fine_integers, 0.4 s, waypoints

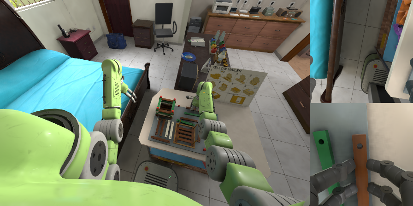R 648 -165 37, 0 0 -100, 100 -3 0, 11, tips 18 -14 146, 18 14 146, -18 15 146, -18 -13 145. L 472 347 214, 0 0 -100, 18 -98 0, 126, tips 18 74 147, 18 -74 147, -18 -74 147, -18 74 147. Base. Camera 106 20 783, 56 16 -82, 27 -96 0
64793,-16455,3686,-22534,-21826,6,1129,1845,-1378,14623,1842,1351,14571,-1842,1479,14564,-1842,-1253,14546,47165,34680,21358,31275,2882,-17,12610,1842,7401,14657,1842,-7408,14653,-1842,-7408,14654,-1842,7409,14653,0,0,0

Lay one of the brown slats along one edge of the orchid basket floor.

64424,-16409,7213,-19354,-24770,-27,0,1845,-6,13991,1842,-596,13672,-1842,-316,13764,-1842,575,13669,47058,34694,21399,31272,2885,-10,12610,1842,7401,14657,1842,-7410,14652,-1842,-7410,14653,-1842,7409,14653,2,1,0
